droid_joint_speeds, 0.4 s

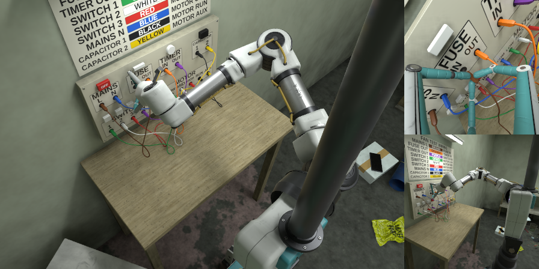R joints 114 28 -113 115 48 -83 -88, 734 -72 236, 76 -19 -62, -64 -14 -75, 10, tips 0 -9 167, 10 5 167, -11 7 166. Torso joints 285. Base. Camera -17 295 1036, 44 -41 -80, -66 -75 1

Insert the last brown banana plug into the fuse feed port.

[-0.05, 0.05, -0.13, 0.13, -0.48, -0.01, 0.19, 1.00, 0.000, 0.006, -0.006, 0.004, -0.004, 0.001, -0.005, -0.006, 0.003, 0.000, 0.000, 0.000, 0.000]
